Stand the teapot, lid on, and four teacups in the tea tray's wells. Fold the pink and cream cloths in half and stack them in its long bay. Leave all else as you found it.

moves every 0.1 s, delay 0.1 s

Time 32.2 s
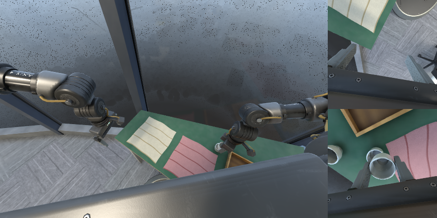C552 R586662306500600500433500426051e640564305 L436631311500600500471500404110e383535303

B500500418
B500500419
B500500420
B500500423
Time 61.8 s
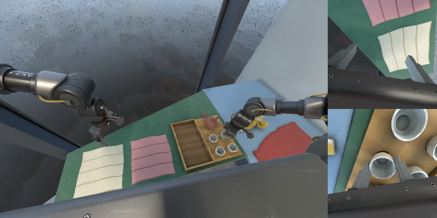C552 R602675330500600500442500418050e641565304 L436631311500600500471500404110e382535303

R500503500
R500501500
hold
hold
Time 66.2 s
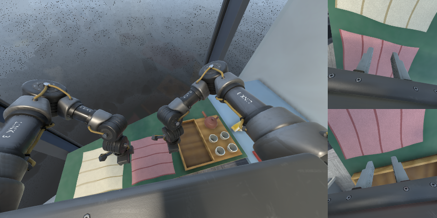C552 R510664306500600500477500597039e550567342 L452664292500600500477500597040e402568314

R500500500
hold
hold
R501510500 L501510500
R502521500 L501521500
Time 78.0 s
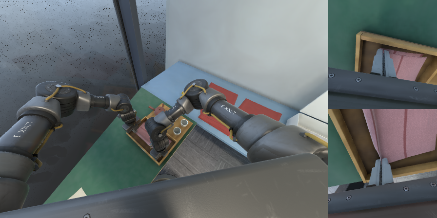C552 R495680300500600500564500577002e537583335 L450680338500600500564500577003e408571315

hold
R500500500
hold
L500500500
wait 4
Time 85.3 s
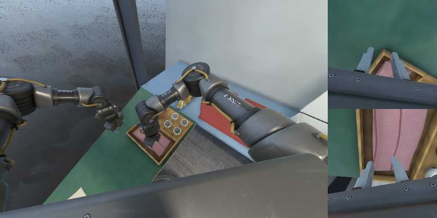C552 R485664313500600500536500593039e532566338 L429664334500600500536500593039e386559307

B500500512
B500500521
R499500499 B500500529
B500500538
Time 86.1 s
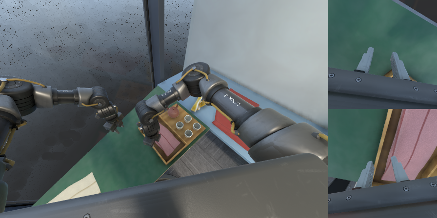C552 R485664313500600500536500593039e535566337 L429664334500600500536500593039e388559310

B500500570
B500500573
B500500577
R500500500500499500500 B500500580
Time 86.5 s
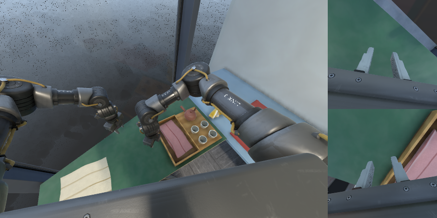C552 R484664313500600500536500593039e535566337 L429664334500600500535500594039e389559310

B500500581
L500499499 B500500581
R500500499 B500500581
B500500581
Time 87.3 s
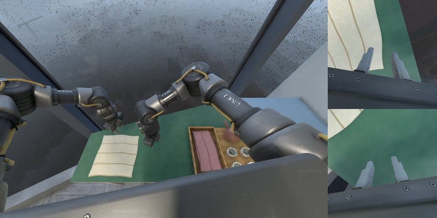C552 R484664313500600500535500594039e535566337 L429664334500600500535500594039e389559310

L501500500 B500500562
B500500557
R501500500 B500500551
B500500542
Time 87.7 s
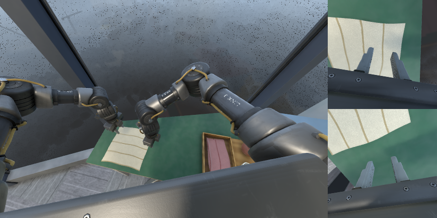C552 R484664313500600500535500594039e534566337 L429664334500600500535500594039e388559309

B500500535
R502500500 B500500527
R502500500500501500500 B500500519
L502500501 B500500510
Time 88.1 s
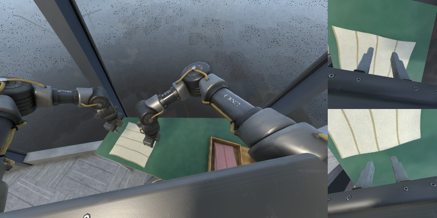C552 R485664313500600500535500594039e533566338 L429664334500600500535500594039e387559308

hold
hold
hold
L500499500500501500500
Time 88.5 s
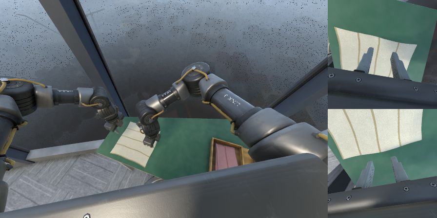C552 R485664313500600500536500593039e532566338 L429664334500600500535500594039e386559307

R500499500
hold
hold
hold
R498510499500499500500 L497509496500499500500
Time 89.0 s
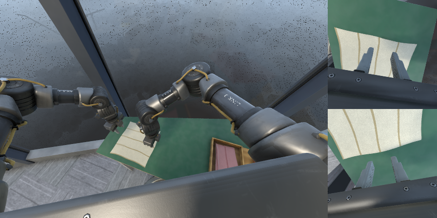C552 R485664313500600500536500593039e532566338 L429664334500600500536500593039e387559307

R496521497500497500500 L494520493500497500500
R495531497 L494531492
R496534498500498500500 L495535495500498500500
R499531499 L498532497
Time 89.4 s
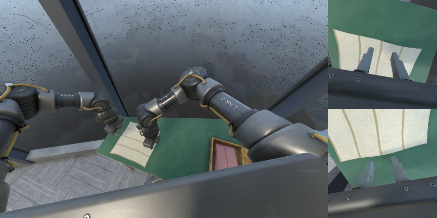C552 R483671312500600500533500594039e530572336 L427671332500600500533500594039e386564306

R500523500 L500524499
R501515500 L501515500
R500511499 L500510500
R500507500 L500507500
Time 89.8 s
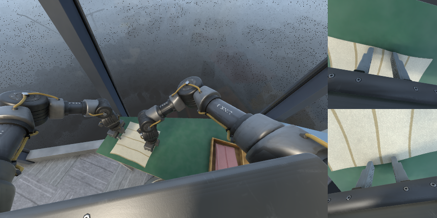C552 R483681312500600500532500595039e529579333 L427682331500600500533500595039e387572305

R500504500500500500494 L500505500500500500494
R500504500 L500504500500499500500
R500504501500499500490 L500504500500499500490
R500504501500500500500 L500504500500500500490
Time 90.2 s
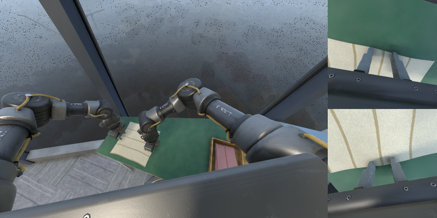C552 R483683312500600500532500595034e529580334 L426683332500600500532500595037e388574306

R500504501500502500491 L500504500500502500490
R500504501500501500500 L500504501500501500500
R501505501500499500493 L500504501500499500490
R501505501500500500500 L500505501500499500490
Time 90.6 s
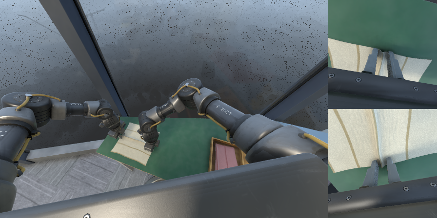C552 R483683312500600500533500595020e529580334 L427683332500600500533500594022e388573306

R501505501500502500494 L500505500500501500496
R501505501500500499500
R501505501500498499497 L500505500499499500495
R501505501499500499500 L500505500499499500500
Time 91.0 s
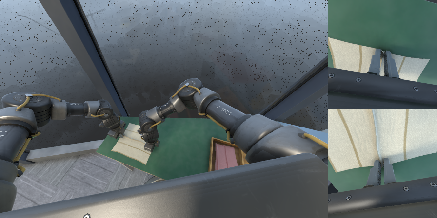C552 R483683312500600501533500595009e529581334 L427683332500600501533500594010e388574306

R501505502500502500500 L500505501500501500500
R501505502500501500500 L500505501500501499500
R501505502500499500500 L499505501500499499500
R501505502500500499500 L499505501500500500500
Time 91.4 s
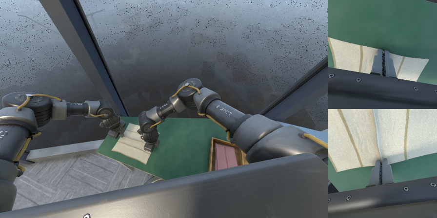C552 R483683312499600500533500595003e529581334 L427683332500600500533500594003e388574306

R501504502500502499500 L500504501e503499502
R501500502 L500500501
R501495502500500500500 L499495501
R501489502500499500500 L499489500
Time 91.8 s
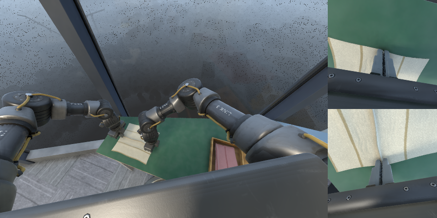C552 R483683312500600500533500594003e529580334 L427683332500600500533500594003e388573307

R501486500 L500486499
R501488499 L501488499
R500493499 L500493500
L500497501
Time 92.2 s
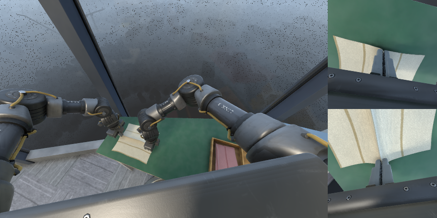C552 R483678312500600500533500595003e530577335 L427678331500600500533500594003e387570306

hold
R500500500 L500500500
hold
hold
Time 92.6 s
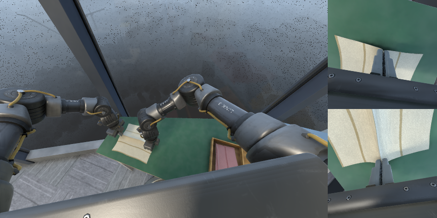C552 R483678312500600500533500595003e530577334 L427678331500600500533500594003e387569306

hold
hold
R500490500 L500489500
R500477499 L500477500
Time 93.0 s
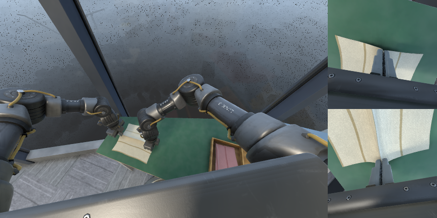C552 R483677312500600500533500595003e530577334 L427677331500600500533500594003e387569306

R501462499 L501463500
R502455497500501500500 L502455500500501500500e493467500
R505451493500505500500 L508451502499504500500e498463502
R508453487500509500500e499458505 L515452503499508500500e507465507
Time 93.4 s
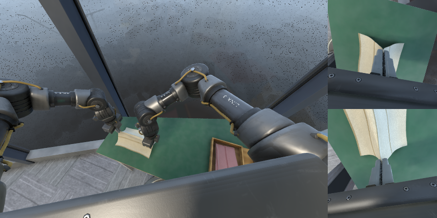C552 R484661311500600500534500594003e531567337 L427662332500600501534499594003e384560306

R512460481500513499500e495457502 L524459504499513500500
R515469475499515499500e495469500 L529468504500516500500
R514478475499516499500e498483500 L531478504500516500500
R512485478500515500500e495486498 L530485504500515500500
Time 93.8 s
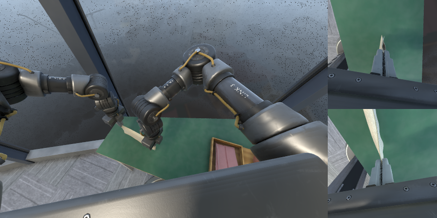C552 R489646303500600500551500586003e530552338 L437646333500600500551500586003e389548309

R509492482500512500500e491485496 L523492502500512500500
R505493488500508500500e492486496 L516493502500509500500
R502497494e496492498 L507497501
R501499498499502499500
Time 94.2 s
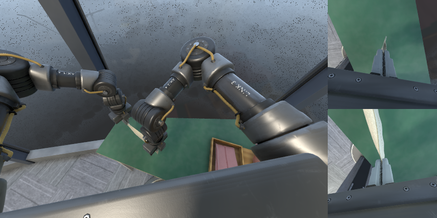C552 R492642297500600501563500578003e527546337 L446642334500600500564500577003e396543313

R500500500 L500500501
hold
hold
hold
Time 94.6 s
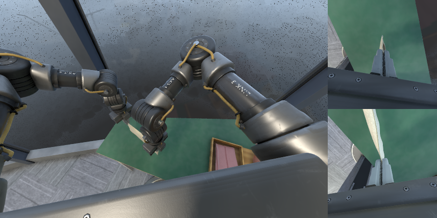C552 R492642297500600500564500577003e527545337 L446642334500600500564500577003e397544313

hold
hold
hold
B500500499
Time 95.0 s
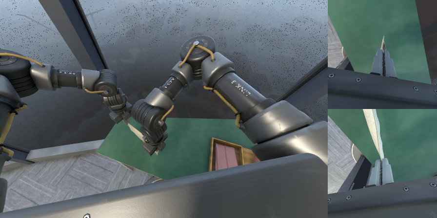C552 R492642297500600500564500577003e527545337 L446642334500600500564500577003e397544313

B500500495
B500500487
B500500477
R502500500 L502499500 B500500468
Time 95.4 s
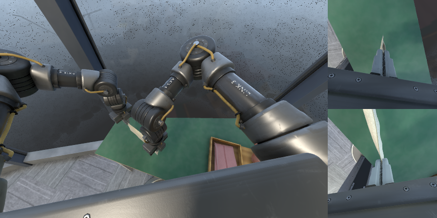C552 R492642297501600500564500577003e527545337 L446642335500600500564500577003e397544312

B500500461
B500500454
L501500500 B500500447
B500500440
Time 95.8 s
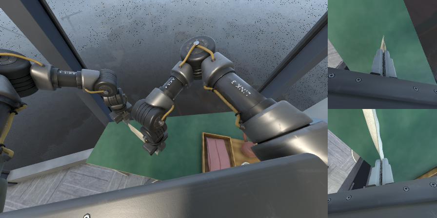C552 R492642297500600500564500577003e525545337 L446642334500600500564500577003e395544311

R501500500 B500500435
B500500431
L501500500 B500500426
B500500422
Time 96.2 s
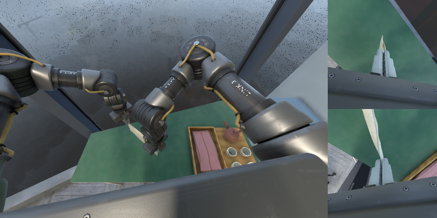C552 R492642297500600500564500577003e524545338 L446642334500600500564500577003e395544310

B500500420
B500500419
B500500418
B500500419
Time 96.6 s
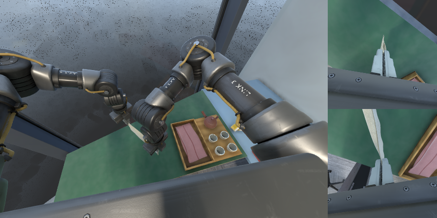C552 R492642297500600500564500577003e524545338 L446642334500600500564500577003e395544310

L500499500 B500500419
B500500421
B500500425
B500500429
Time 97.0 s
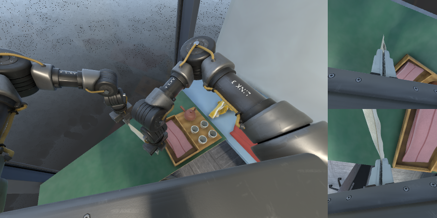C552 R492642297500600500564500577003e524545337 L446642335500600500564500577003e395544310

B500500433
B500500439
B500500445
L499500499 B500500453
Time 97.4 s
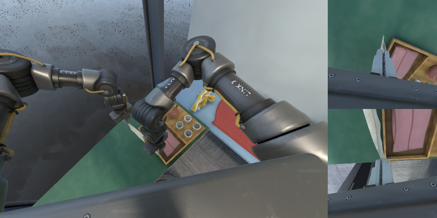C552 R492642297500600500564500577003e525545337 L446642335500600500564500577003e396544311

B500500459
B500500467
B500500475
B500500484
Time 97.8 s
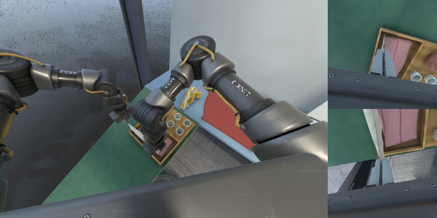C552 R492642297500600500564500577003e526545337 L446642334500600500564500577003e396544312

R499500499 L498500499 B500500493
hold
hold
hold
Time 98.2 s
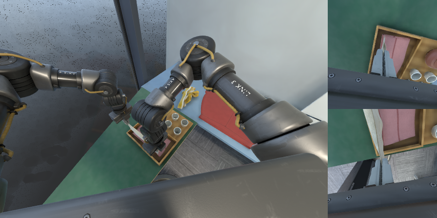C552 R492642297500600500564500577003e527545337 L446642334500600500564500577003e397544313

hold
hold
hold
hold
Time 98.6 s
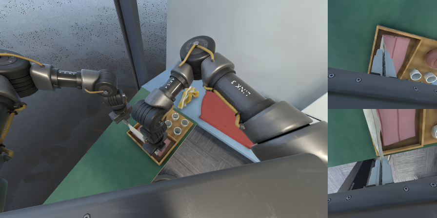C552 R492642296500600500564500577003e527545337 L446642334500600500564500577003e397544313

hold
hold
hold
hold
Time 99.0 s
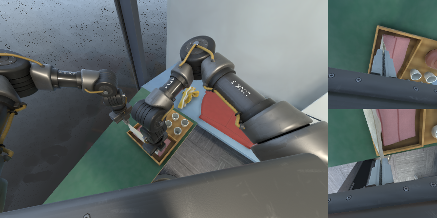C552 R492642296500600500564500577003e527545337 L446642334500600500564500577003e397544313

hold
R501510500 L502510501
R503521501500501500500 L505521503500501500500
R507530505 L508530507
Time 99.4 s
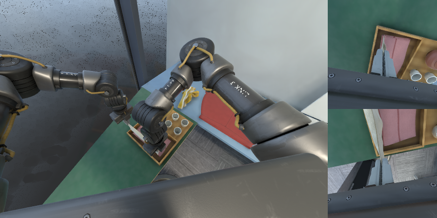C552 R492645297501600500564500577003e527547337 L446645335500600500564500577003e397545314

R511534511 L511534512
R514533515 L514534515
R516531517 L516531517
R518529519 L517529519
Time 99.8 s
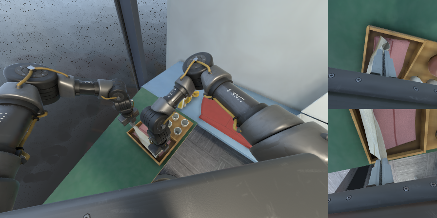C552 R497658301501600500565500576003e532558339 L451658339500600499564500577003e404555316

R518528520 L518528520
R518528520 L518527521
R517527520 L517527520
R515523517e520512502 L515524517
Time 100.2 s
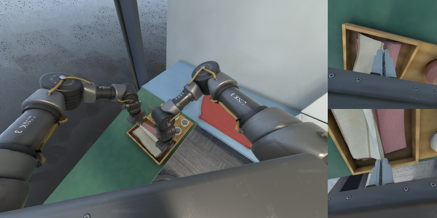C552 R504670310501600500565500576003e543567341 L458670348500600499564500577003e416565319

R512518513e514508501 L512518513
R508513509 L508512509
R505509506 L505509506501501500500
R504505504 L503506505
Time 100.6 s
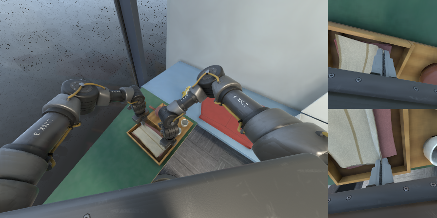C552 R508677315500600500565500576003e549571341 L463677353500600500564500577003e426572319

R503503503500501500511 L503504503500500500511
hold
R500501500
hold
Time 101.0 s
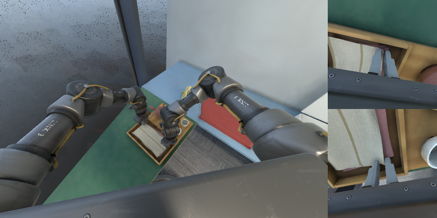C552 R509679316500600500565500576014e551572341 L464679354500600500565500576014e428573319

R500500500
R503498503 L503499504
R506497507 L506498507
R508499509 L508499508
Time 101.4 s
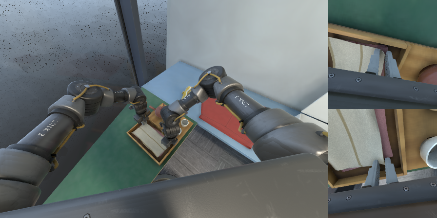C552 R510678317501600500565500576014e552572342 L464678355500600500564500576014e429573319

R508502509 L508501508
hold
hold
L499500500
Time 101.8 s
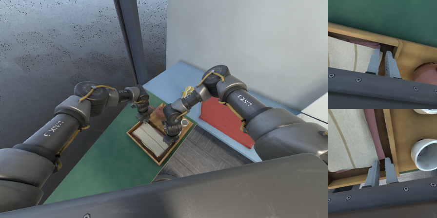C552 R512679319500600500565500576014e555571342 L466679358500600500565500576014e434574319

hold
hold
R501486500 L501489500
R501471500500500500504 L500477499500500500503
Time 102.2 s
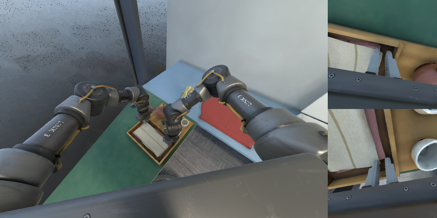C552 R512678319500600500565500576014e555571342 L467679358500600500565500576014e434574319

R500455500 L499462499e486469505
R501447498500500500514 L498454497500500500509e485462505
R502441498 L497448496
R505443496500500500522 L496448493500500500516
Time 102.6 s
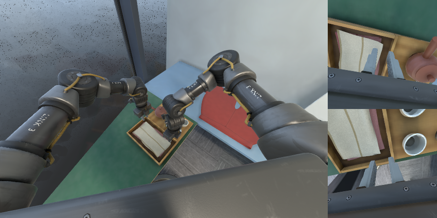C552 R513659319500600500565500576028e556558344 L466663357500600500565500576023e429563321

R508452495e507455499 L493451490
R510464493500500499530 L490457487499500500521
R510479492 L488469484
R510492492499500500529 L487483482499500500525
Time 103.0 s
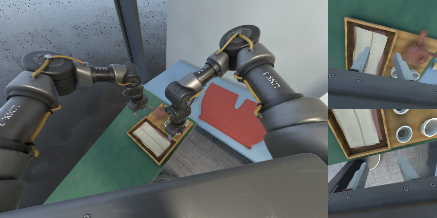C552 R516641317500600501565499576071e559541344 L463643353500600500564500576058e420549321

R510500493 L487493481
R510503494500500500514 L487498482500500500523
R508507494 L487501482
R505509495 L488503483500500500508
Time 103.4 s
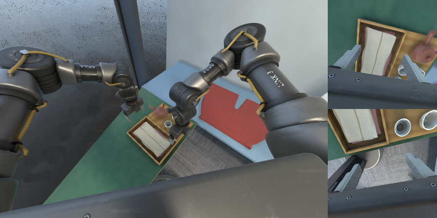C552 R520641314500600500565500576100e562540344 L458640345500600500564500576095e411545318

R502507497 L491507487
L495509492
L498507497
hold
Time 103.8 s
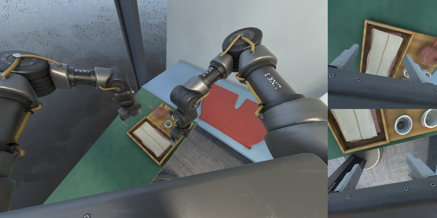C552 R521644313500600500565500576100e562542344 L455643341500600500564500576100e406547317

R500500500
L500500499
hold
hold
hold
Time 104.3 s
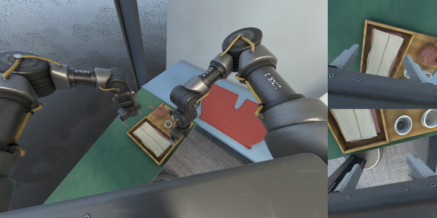C552 R521644313500600500565500576100e562542344 L454644340500600500564500576100e406547317

hold
hold
hold
hold
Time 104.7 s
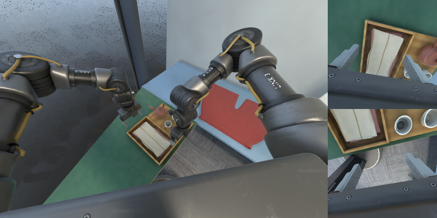C552 R521644313500600500565500576100e562542344 L454644340500600500564500576100e405547317

hold
hold
hold
hold
